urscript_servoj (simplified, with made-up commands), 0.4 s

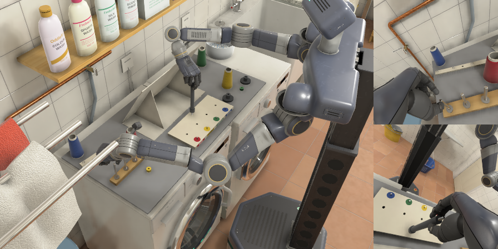R joints 3 87 -75 30 107 -115 -118, 535 -55 204, 0 0 -100, -89 46 0, 9, tips 16 36 124, 23 60 125, 5 59 125, -10 43 56, -22 42 51. L joints 42 65 -39 44 58 -65 -18, 677 405 133, 4 -21 -98, -100 4 -5, 8, tips 15 -30 124, 15 -63 126, 6 -44 74, -10 -41 66, -21 -39 60. Torso joints 633. Base. Camera 68 1162 1229, 27 -66 -70, -93 -38 0
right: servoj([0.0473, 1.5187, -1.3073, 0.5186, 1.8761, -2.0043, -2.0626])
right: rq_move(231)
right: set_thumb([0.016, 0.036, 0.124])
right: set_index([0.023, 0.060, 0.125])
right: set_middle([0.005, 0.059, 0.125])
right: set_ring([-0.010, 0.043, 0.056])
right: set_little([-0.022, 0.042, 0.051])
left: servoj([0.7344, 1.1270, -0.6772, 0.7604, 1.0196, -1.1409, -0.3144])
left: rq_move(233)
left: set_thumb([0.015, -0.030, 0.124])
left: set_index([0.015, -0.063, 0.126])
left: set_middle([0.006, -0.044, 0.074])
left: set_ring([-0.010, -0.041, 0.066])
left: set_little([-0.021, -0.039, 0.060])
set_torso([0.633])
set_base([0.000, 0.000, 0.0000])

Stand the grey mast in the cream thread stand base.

right: servoj([0.0465, 1.5000, -1.3084, 0.5159, 1.8631, -1.9906, -2.0752])
right: rq_move(255)
right: set_thumb([0.017, 0.055, 0.117])
right: set_index([0.022, 0.051, 0.122])
right: set_middle([0.005, 0.048, 0.120])
right: set_little([-0.021, 0.041, 0.052])
left: rq_move(234)
left: set_index([0.015, -0.063, 0.125])
left: set_middle([0.006, -0.043, 0.074])
set_base([0.000, 0.000, 0.0003])
